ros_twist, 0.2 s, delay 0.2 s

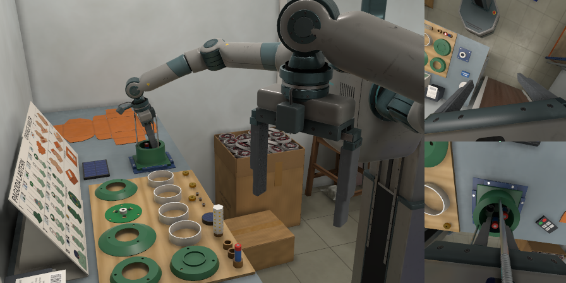R 548 -684 75, -23 -1 -97, 4 -100 0, 25. L 478 477 438, 0 0 -100, -54 84 0, 128. Base. Camera 748 1001 770, -24 -90 -38, -96 27 -2

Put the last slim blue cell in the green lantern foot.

right_twist: {linear: {x: 0.000, y: 0.001, z: 0.216}, angular: {x: 0.00, y: 0.00, z: 0.00}}
right_gripper: {position: 0.025}
left_twist: {linear: {x: 0.001, y: -0.002, z: 0.000}, angular: {x: 0.00, y: 0.00, z: 0.00}}
left_gripper: {position: 0.128}
cmd_vel: {linear: {x: 0.000, y: 0.000}, angular: {z: 0.00}}
